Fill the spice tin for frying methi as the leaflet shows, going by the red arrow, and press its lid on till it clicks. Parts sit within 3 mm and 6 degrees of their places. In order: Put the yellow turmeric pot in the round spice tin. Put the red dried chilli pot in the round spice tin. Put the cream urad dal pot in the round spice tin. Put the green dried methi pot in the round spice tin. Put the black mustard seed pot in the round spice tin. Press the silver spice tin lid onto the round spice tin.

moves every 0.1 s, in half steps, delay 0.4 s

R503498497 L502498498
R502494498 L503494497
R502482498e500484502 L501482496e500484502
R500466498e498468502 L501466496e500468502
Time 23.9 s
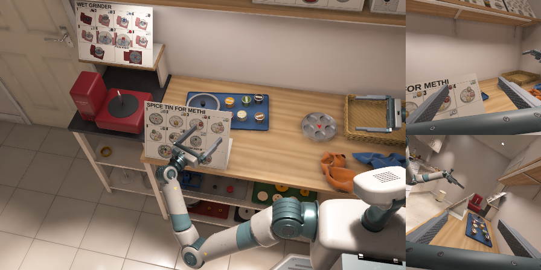C553 R645802498402507516512463592128e713852422 L486805482562507578578488439128e471852368

R501450496e500452502 L500448498e498450502
R501436496e501442504 L502434498e495440505
R503432497e501438504 L502430498e495438505
R502436498e499440504 L503434497e497440503
R502442498e500442502 L503440497e500442502
R502442498e500442502 L503440497e500444502
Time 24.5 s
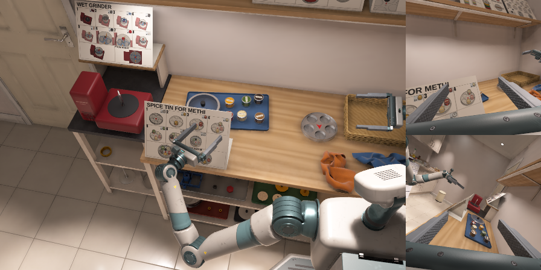C553 R645798499402507516512463592128e713848423 L486801482562507578578488439128e471848368

R501442496e500444500 L501442496e500444502
R503442497e498444500 L500444498e500444502
R503442497e498444502 L500442498e500444502
R503442497e498444502 L502442498e500444502
R501450496e498448498 L503448497e502448500
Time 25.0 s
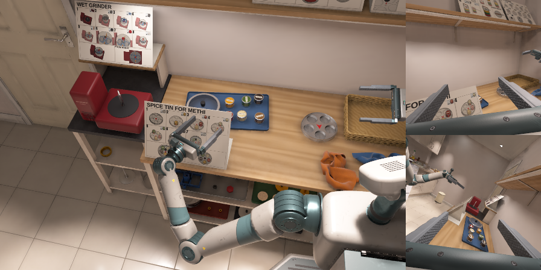C553 R645785499402507516512463592128e713836423 L486788482562507578578488439128e470836368

R501464496e497458495 L503462497e506458499
Le504476499
hold
R502496498
hold
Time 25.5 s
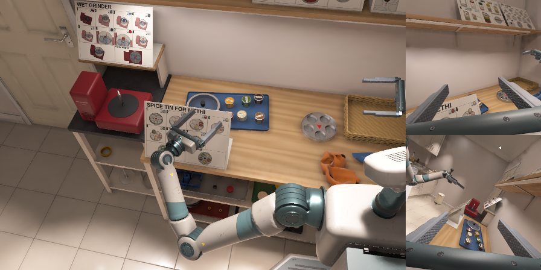C553 R645774498402507516512463592128e713825423 L486777482562507578578488439128e470825368

hold
hold
hold
B502505505
B506513516
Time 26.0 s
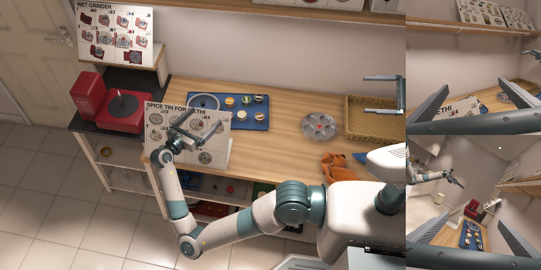C553 R645772498402507516512463592128e713822422 L486775482562507578578488439128e471822368

B510524528
B513534539
B516543549
B519549557
B520555564
B521559569
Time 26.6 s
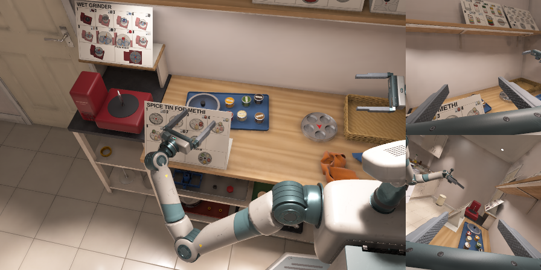C553 R635772503401507512508463592128e704822431 L476774479558507581581489443128e465822364

B521561571
B522561571
B521559569
B520555565
B518550559
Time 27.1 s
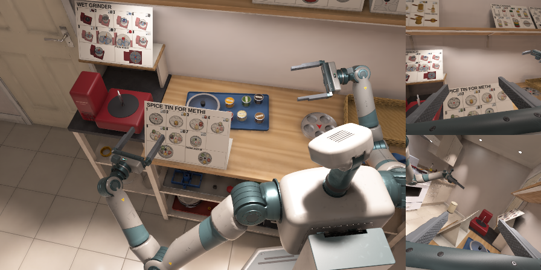C553 R571772518401507489487463592128e656822463 L422775460538507592592488462128e438822345

B516544551
B514535542
B511525531
B506515519
B502506507
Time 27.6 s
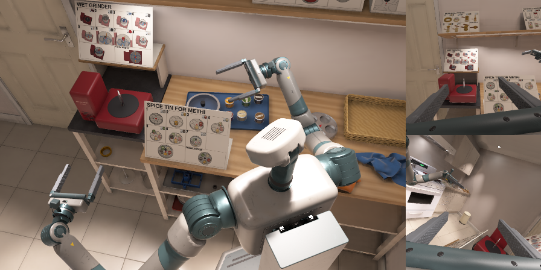C553 R503772518406507466466463586128e594822485 L372776426516507598598488485128e413822316

hold
hold
hold
hold
hold
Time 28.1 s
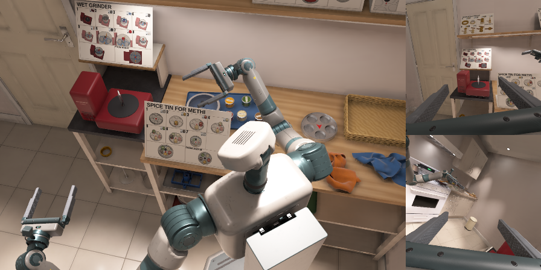C553 R469772511411507455456463582128e569822490 L350775404504507600599488497128e406822303

hold
hold
hold
hold
hold
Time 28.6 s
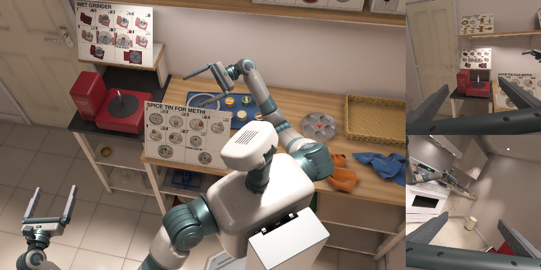C553 R469772511411507455456463582128e569822490 L350775405504507600599488497128e406822303

R516508521497506497460
R530516543493514492460
R543524564488524486460
R545530570484532482476
R545534572482536479500
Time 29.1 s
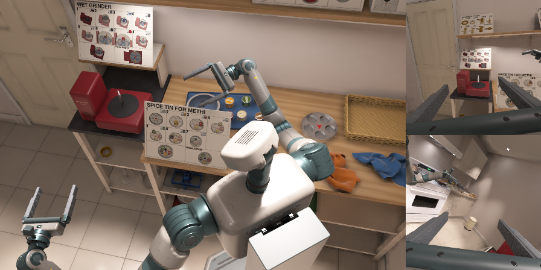C553 R470772511411507455456463582128e569822490 L351775405504507600599488497128e406822303

R542536572480540477500
R542538572479542476500e554502495
R543540571479542476500
R543544571479542479500
R545546570479542479500
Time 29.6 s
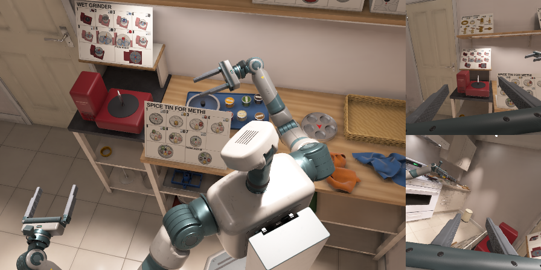C553 R476777523406513469467474590064e578822490 L351775405504507600599488497128e406822303

R545550567480540477500
R545550567479540476500
R544554565479540476500
R544558562479542476500e524496497
R543560561479542476500
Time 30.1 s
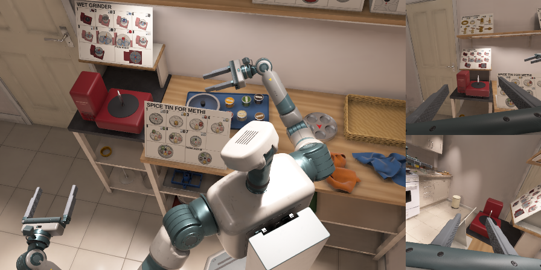C553 R483785536403524491488490599064e589822489 L351775405504507600599488497128e406822303

R543562558480542477500
R543564555480542477500
R542566554479542476500
R541568549479542476500
R541568549480542475500
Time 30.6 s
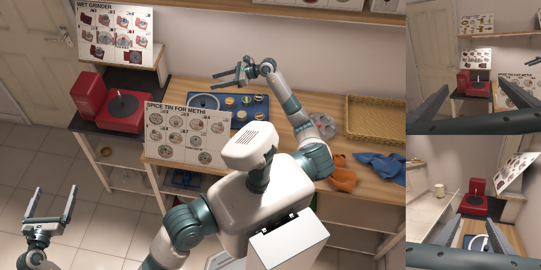C553 R492796549409540513516504599064e596821488 L351775405504507600599488497128e406822303

R541570547480542475500
R538572544479542476500
R538572541479540476500e474500507
R538574541479540476500
R539574538479540476500
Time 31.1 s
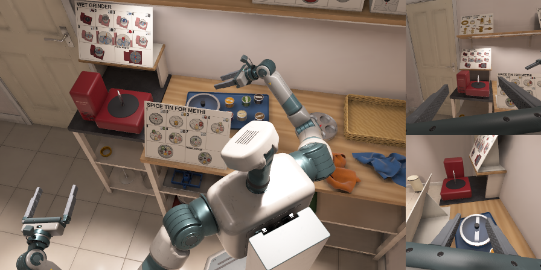C553 R500810561425558531547514587064e598820489 L351775405504507600599488497128e406822303

R539574538480542475500
R539574535480542475500
R539572535480542475500
R537572534480542477500
R535576528479542476500e458482518
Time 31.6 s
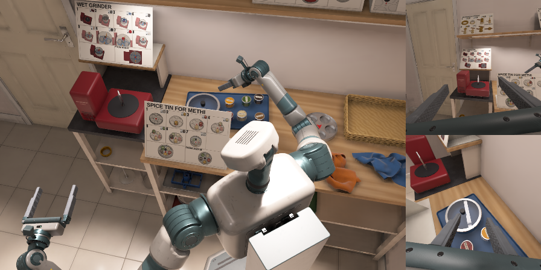C553 R507825570446575539572516568064e593819490 L351775405504507600599488497128e406822303

R532578525479540476500e467470526
R530578519480540475500e474460531
R526576514484536479500e478460530
R521570508487530482500e480466523
R517550504491520489500e486478515
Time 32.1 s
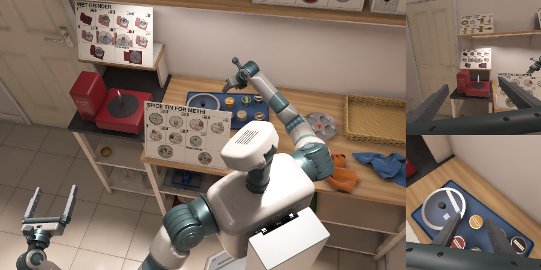C553 R514841577471587539590510543064e586817493 L351775405504507600599488497128e406822303

hold
hold
hold
hold
hold
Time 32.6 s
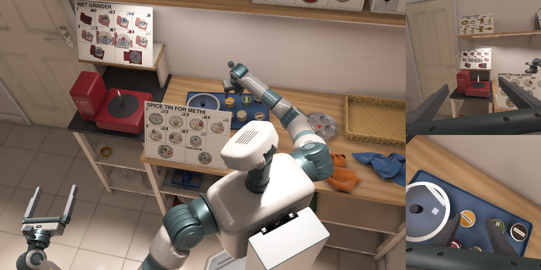C553 R518856580493594533598501520064e582811498 L351775405504507600599488497128e406822303

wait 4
R493482498500498500500
R482474497
R473486497500496500500
R472508495500496500500
R479518497
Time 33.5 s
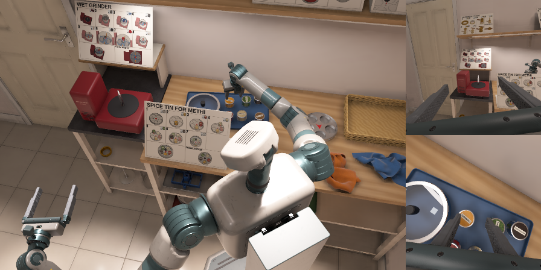C553 R519857580494594532598500518064e582810499 L351775405504507600599488497128e406822303

hold
hold
hold
hold
R502520499
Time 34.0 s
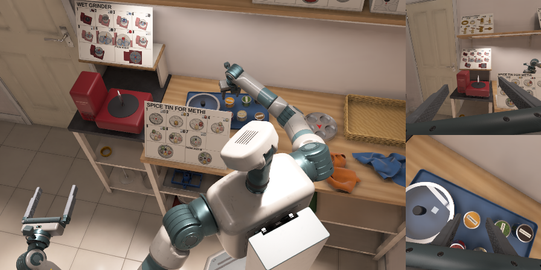C553 R514857580493594532598500520064e578809499 L350775405504507600599488497128e406822303

R502540499
R502552499
R503550500
R502536499
R503524497
Re505494503
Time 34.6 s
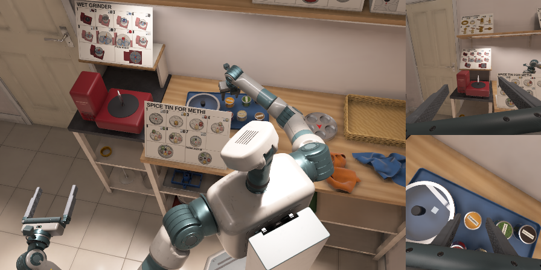C553 R514858580493594532598500521064e578810499 L351775405504507600599488497128e406822303

hold
R503500500
hold
hold
R503498500500500500476
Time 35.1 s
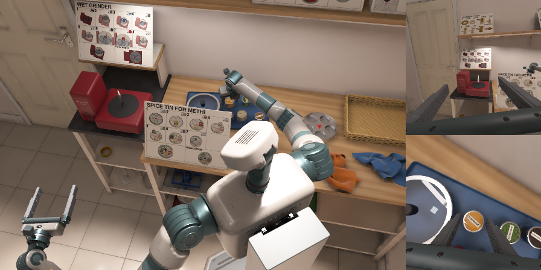C553 R513867580493594532598500521064e577812497 L351775405504507600599488497128e406822303

hold
hold
hold
R502494499
R503470497
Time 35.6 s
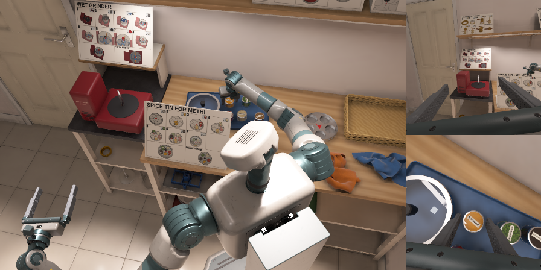C553 R514867580493594532598500521056e578811498 L351775405504507600599488497128e406822303

R507442496
R525412489500502500500
R548400476500506500500
R578410461500510500500
R603432447500514500500
R622460439498516501500
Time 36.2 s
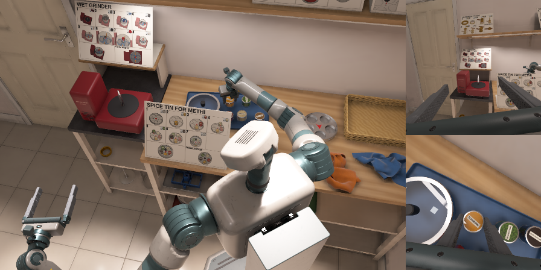C553 R514864580493594532598500521051e579810499 L350775405504507600599488497128e406822303

R631478434497516500500
R636490431497516500500
R636496431499516498500
R636500431499516498500
R636500431499516498500
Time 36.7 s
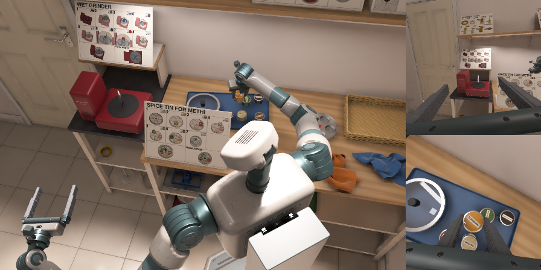C553 R526849574495594534599500515051e595808498 L351775405504507600599488497128e406822303

R635500430497516500500
R637500428497516500500
R635498430497516500500
R636498431500516500500
R636498431500516500500e623442419
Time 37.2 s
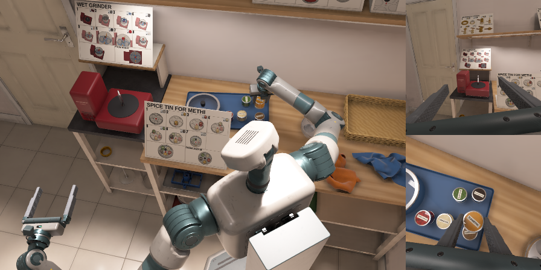C553 R554847559499594534600500503051e621809488 L351775405504507600599488497128e406822303

R634498431500516500500e619428417
R622498436499514498500e610404428
R610498444499512498500e603362444
R598496448499512498500e589316465
R585498455499510498500e566288485
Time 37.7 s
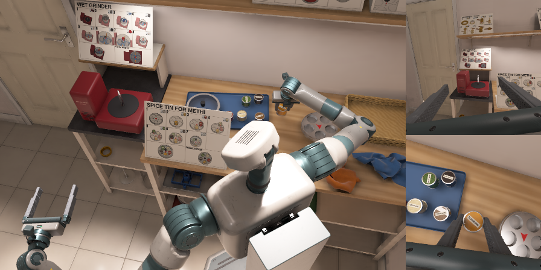C553 R581847546502594534600501492051e647801473 L351775405504507600599488497128e406822303

R574496460500508500500e534266505
R566498460498508501500
R572502458498508501500
R591510449498512501500
R599522446498512501500
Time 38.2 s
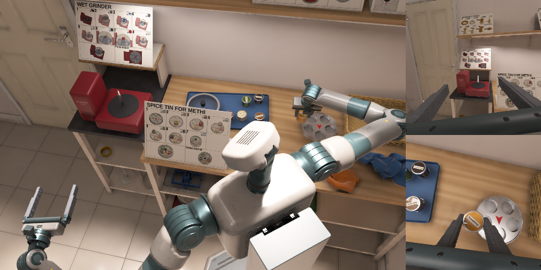C553 R604848535506594533598500483051e667773462 L351775405504507600599488497128e406822303

R587534453498510501500
R562538464497508500500
R535530480
hold
hold
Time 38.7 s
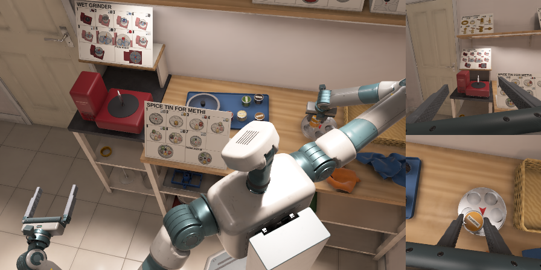C553 R619850526508594533597500476051e666733463 L351775405504507600599488497128e406822303

hold
hold
hold
hold
hold
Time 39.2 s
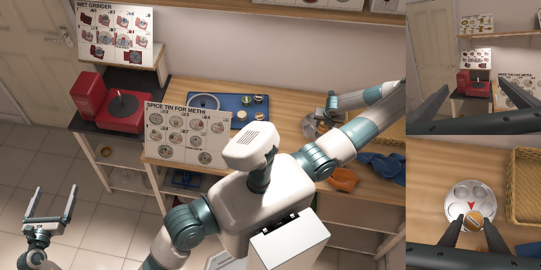C553 R627855522509595531596500473051e666731462 L351775405504507600599488497128e406822303

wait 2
R496518495503500500500
R493536492
R493550492
R496548495
R499544496
R500536497
R500526497
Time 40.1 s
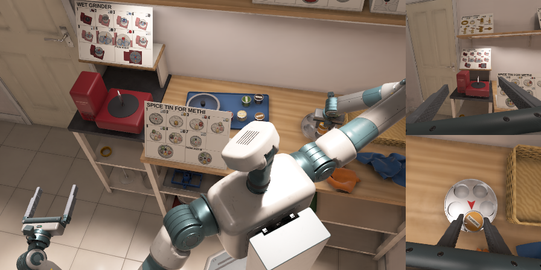C553 R626857522509594532596500473051e667734462 L351775405504507600599488497128e406822303

R500516497
R502508499
hold
hold
hold
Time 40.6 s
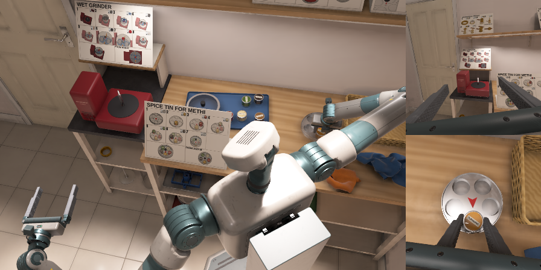C553 R626866521509594532596500473050e669744462 L351775405504507600599488497128e406822303

R500500497500500500510
hold
hold
hold
R500494500
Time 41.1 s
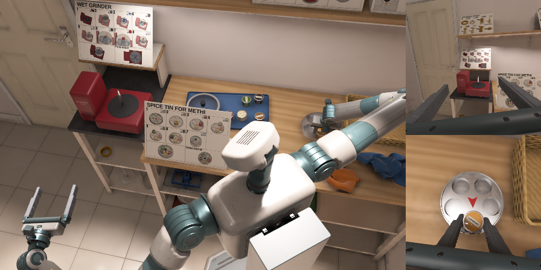C553 R626867521509594532596500473050e669745462 L351775405504507600599488497128e406822303

R499472498
R491446502
R461430510500492500500
R428428521500484500500
R393444530500476500500
R377462536500470500504
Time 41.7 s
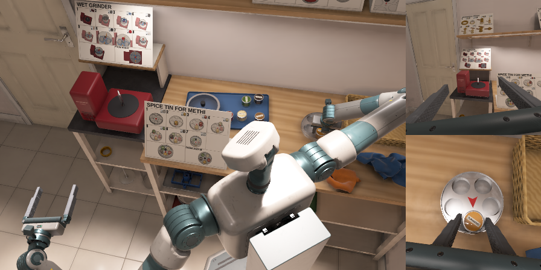C553 R626866521509594532596500473060e669744462 L351775405504507600599488497128e406822303

R373480537500468500500
R376490537500468500500
R374496536500468500500
R367496537500468500500
R359496539500466500500
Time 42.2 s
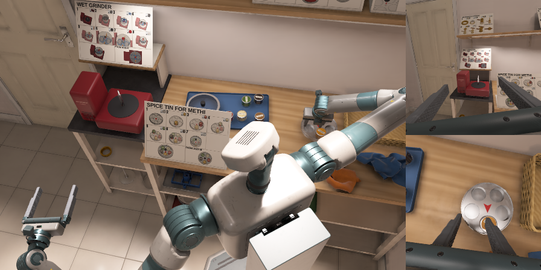C553 R611855526506594533599500484064e669749462 L351775405504507600599488497128e406822303

R356496539500466500500
R356496539501464502500
R357496540501464502500
R359496539503464500500
R359498539500466500500
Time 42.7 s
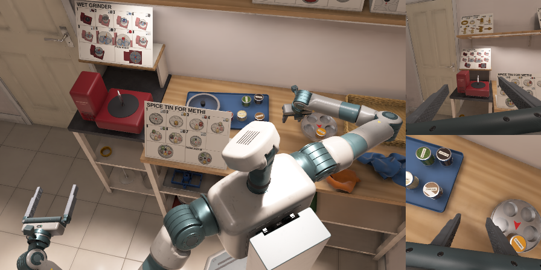C553 R586854533498595533600500506064e659787467 L351775405504507600599488497128e406822303

R359498539500466500500
R359496539501464502500
R360496537501464502500
R360496537501464502500
R362500536501466502500
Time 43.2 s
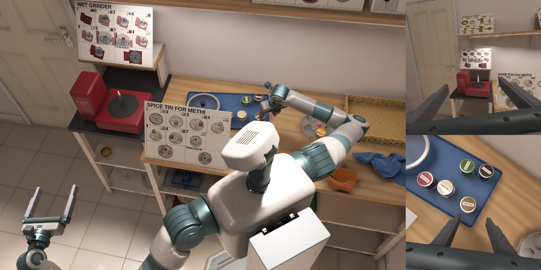C553 R557854542490595531595500530064e637805480 L351775405504507600599488497128e406822303

R364504536501466502500
R383512531503472500500
R408518525503478500500
R439518516501486502500
hold
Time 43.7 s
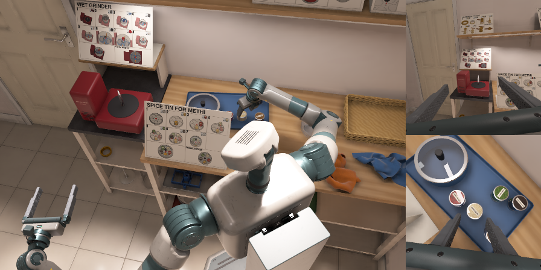C553 R531854549484595528586500550064e613810491 L351775405504507600599488497128e406822303

hold
hold
hold
hold
hold
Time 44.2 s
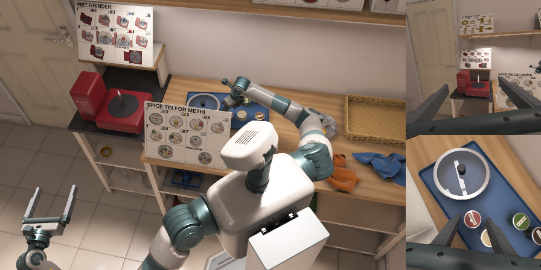C553 R511857554479595525577500564064e597810496 L350775405504507600599488497128e406822303

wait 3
R506520500
R507542502
R507554502
R504550499
R504538499
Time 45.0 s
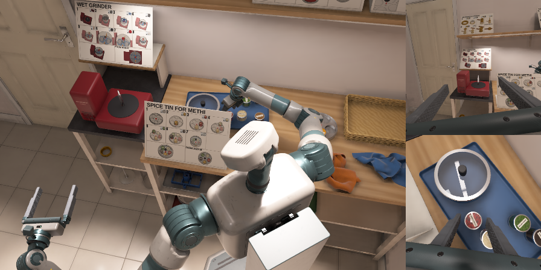C553 R510857555479594525576500565064e597811496 L351775405504507600599488497128e406822303

R503524497
R503512500
hold
hold
hold
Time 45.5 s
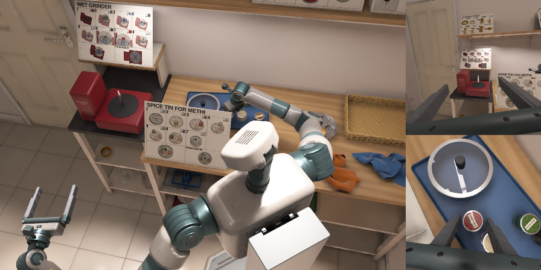C553 R511866555479595525576500565064e597814494 L351775405504507600599488497128e406822303

R502498499500500500476
hold
hold
hold
R504482499
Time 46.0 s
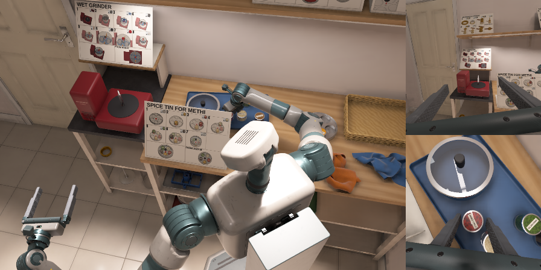C553 R511867555479594525576500565064e597814494 L351775405504507600599488497128e406822303

R503456500
R514424498500504500500
R536400492500512500500e522472513
R569402485500520500500
R603420479500528500500
R631448476500532500500
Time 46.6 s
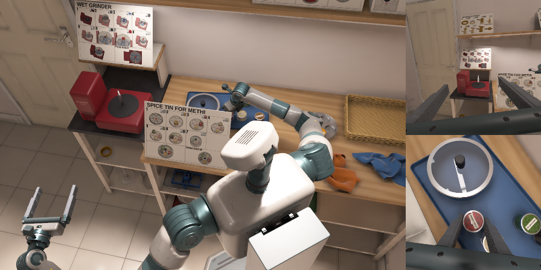C553 R511865555479594525576500565050e597813494 L351775405504507600599488497128e406822303

R646472473499534498500
R651486472499534498500
R654494469499534498500
R654498469499534498500
R654498469500534500500
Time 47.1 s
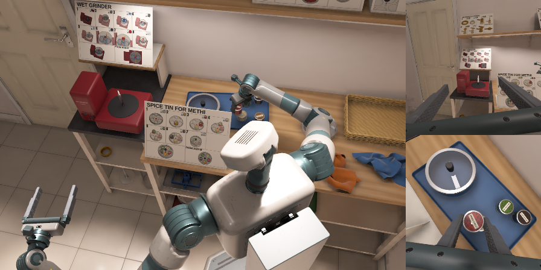C553 R525849552482594528584500554050e609808494 L351775405504507600599488497128e406822303

R654498469500534500500
R654498469500534500500
R654498469499534498500
R654498469499534498500
R652496470500534500500
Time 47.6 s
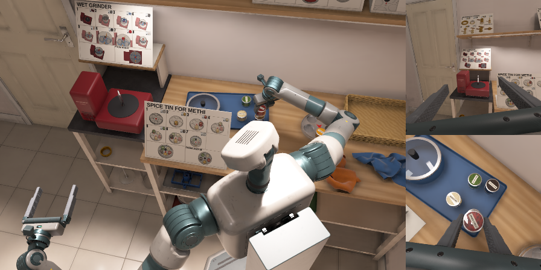C553 R555847547490594531595500532050e633803484 L351775405504507600599488497128e406822303

R652496468500534500500
R648496469500532500500
R637496471499530498500
R626494474499528498500e532286485 Le498500501
R628496473499528498500e506284495
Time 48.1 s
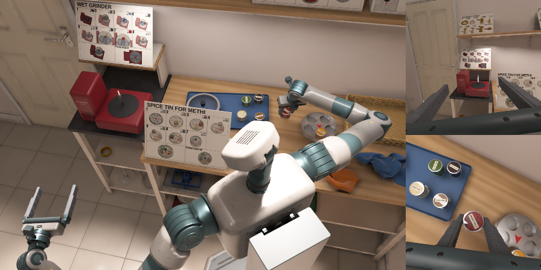C553 R585848541497594533600500509050e657788470 L351775405504507600599488497128e406822303

R638498469500530500500e491304492
R647506467500532500500
R644514467500532500500
R619530473500528500500
R586540480500520500500
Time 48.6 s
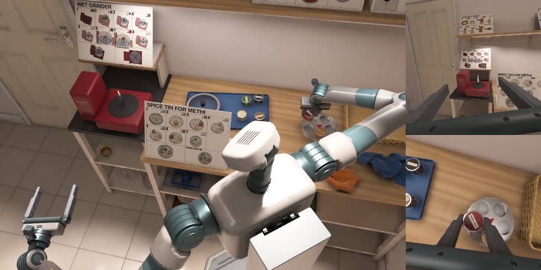C553 R613848535504594533599500488050e669750463 L351775405504507600599488497128e406822303

R550534488499512498500
hold
hold
hold
hold
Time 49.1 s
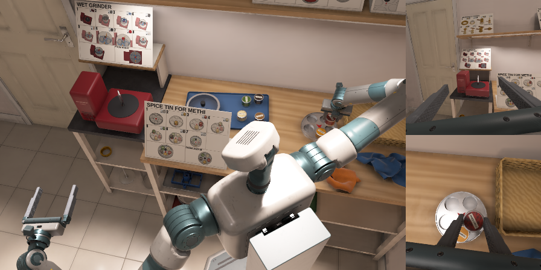C553 R638852530510594531595500468050e667729460 L351775405504507600599488497128e406822303

hold
hold
R499500498
hold
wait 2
R497520497503500500500
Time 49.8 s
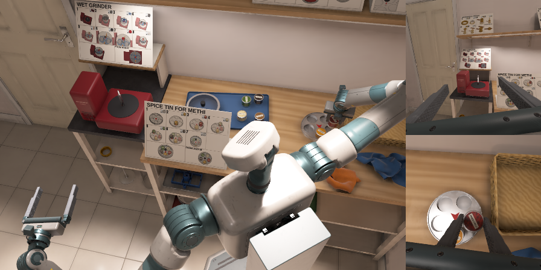C553 R641854529512595531594499466050e668730460 L351775405504507600599488497128e406822303

R496540495
R497552497
R499550498
R499544498
R499536498
